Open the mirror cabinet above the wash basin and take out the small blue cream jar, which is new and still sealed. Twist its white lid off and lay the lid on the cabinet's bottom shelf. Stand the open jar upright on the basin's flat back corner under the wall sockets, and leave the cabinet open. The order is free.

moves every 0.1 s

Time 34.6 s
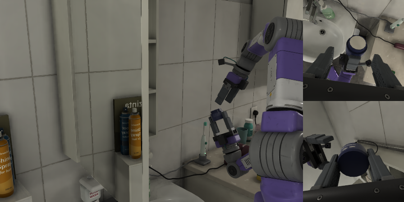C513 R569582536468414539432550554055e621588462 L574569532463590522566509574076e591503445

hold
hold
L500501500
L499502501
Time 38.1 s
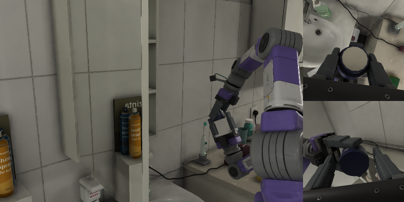C513 R571585535468414539432549554076e622590463 L567586536464591521566509575055e591509453

R537506512499506499500
R546495517499508499500 L497505500501501501500
R548490520499509499500 L490515499503502502500
R548489520499509499500 L482526499505502504500
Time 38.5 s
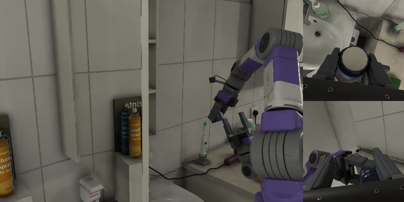C513 R590585542471415543439551560076e630583468 L565589536463590523567508574055e591509453

R548489520499510499500 L475535499507503505500
R548489520499510499500 L472540499509504505500
R548489520498509499500 L471541499509504506500e514515511
R548489520498509500500 L471541499509503506500e518522515
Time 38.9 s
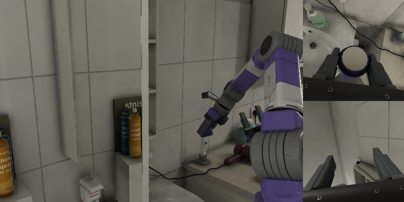C513 R610580551476416549449554567076e639575473 L554605536458583536570505571055e594513456

R549489520499510500500 L471542499509503506500e519529518
R548490520499510499500 L471542498509504506500
R545490519498509499500 L470542498509504506500
R539491516499507499500 L471541498508504506500
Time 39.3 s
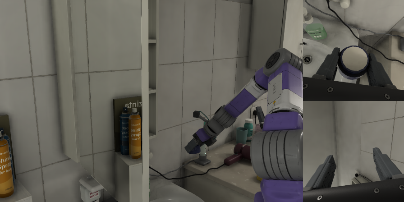C513 R631575559482417553459556573076e649571475 L541624536453574548573502568055e602528465

R529493512499505500500 L471541499508503506500
R518496507499504500500 L470541502508503506500e509562520
L469541505508503505500
L469539509507503504500
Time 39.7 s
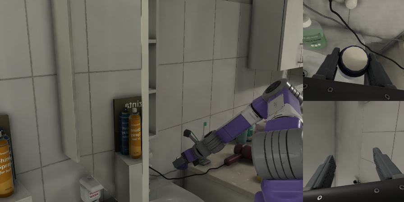C513 R640573562485418555464557574076e653570476 L529641536450564558576501565055e606553473

L470537512505502503500
R500500500 L471534516503501502500
L471532520502501502500
L471530523
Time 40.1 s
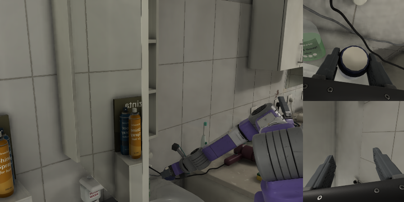C513 R640574562485418555464557574076e653570476 L516656543449559563578500563055e596574478

L472529525
L474526524
L477524521
L483520515
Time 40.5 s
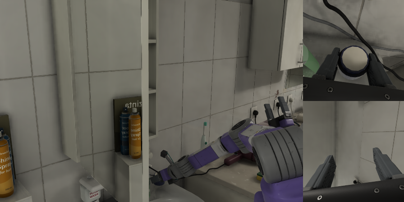C513 R639574562485418555464557574076e653570476 L505668553449559563578500563055e580587478

L490515508
L496512504
L499512502
L500510500
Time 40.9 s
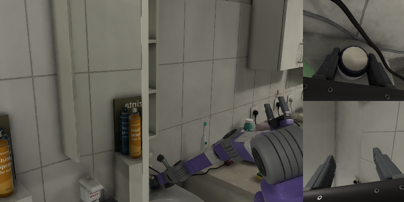C513 R639574562485418555464557574076e653570476 L502674556449559563578500562055e574594476

L500505500
hold
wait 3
L501502500500500500517
hold
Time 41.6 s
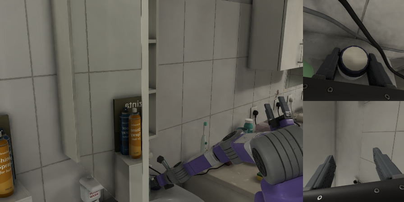C513 R640574562485418555464557574076e653570476 L502675556449559563578500563055e574595476

hold
hold
hold
hold
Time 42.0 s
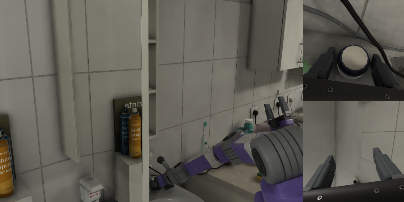C513 R639574562485418555464557574076e653570476 L502675556449559563578500563072e574595476

L501499499
L505494494
L510489488
L513485483
